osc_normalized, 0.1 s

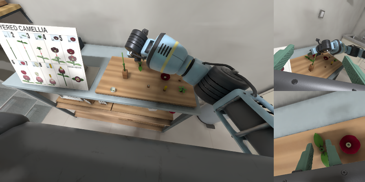R 676 49 85, 61 -4 -79, -6 -100 0, 28. L 396 367 367, 64 -77 -7, -76 -64 7, 110. Base. Camera 209 9 448, 53 7 -85, 13 -99 0

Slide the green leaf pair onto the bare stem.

[-0.003, -0.001, -0.017, 0.006, 0.001, 0.000, 0.49, 0.000, 0.000, 0.000, 0.000, 0.000, 0.000, -1.00, 0.000, 0.000, 0.000]
